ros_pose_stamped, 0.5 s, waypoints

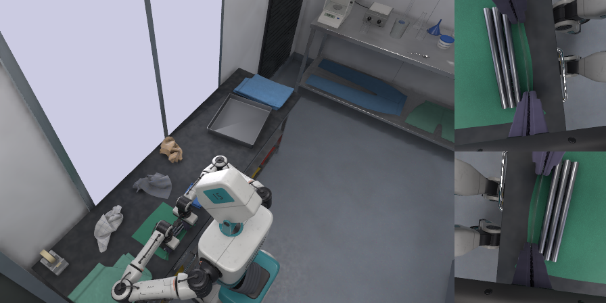R 343 -12 15, -2 0 -100, 100 4 -2, 2. L 337 139 16, 0 0 -100, -100 -4 0, 2. Base. Camera -202 532 1639, 33 -53 -78, -81 -58 6
right_pose: {position: {x: 0.3427, y: -0.0119, z: 0.0155}, orientation: {x: -0.693, y: -0.721, z: 0.006, w: 0.006}}
right_gripper: {position: 0.0018}
left_pose: {position: {x: 0.3365, y: 0.1391, z: 0.0155}, orientation: {x: -0.721, y: 0.693, z: 0.000, w: 0.000}}
left_gripper: {position: 0.0017}
base: {forward: 0.0000, left: 0.0000, turn_left: 0.000}

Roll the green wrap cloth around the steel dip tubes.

right_pose: {position: {x: 0.3484, y: -0.0114, z: 0.0260}, orientation: {x: -0.693, y: -0.721, z: 0.023, w: 0.019}}
right_gripper: {position: 0.0030}
left_pose: {position: {x: 0.3414, y: 0.1403, z: 0.0269}, orientation: {x: -0.721, y: 0.693, z: 0.018, w: -0.021}}
left_gripper: {position: 0.0000}
base: {forward: -0.0003, left: 0.0000, turn_left: 0.000}
